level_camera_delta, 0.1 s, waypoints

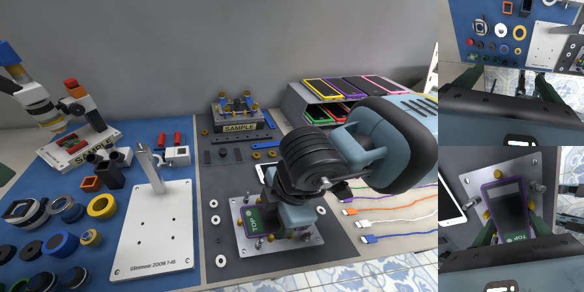R 128 387 154, -1 100 0, 14 1 -99, 71. L -305 149 103, -1 100 1, 100 1 3, 110. Base. Camera 414, 0 71 71, 100 0 0

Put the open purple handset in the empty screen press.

R500502500500500500490 L499500500499500499500 B500500500
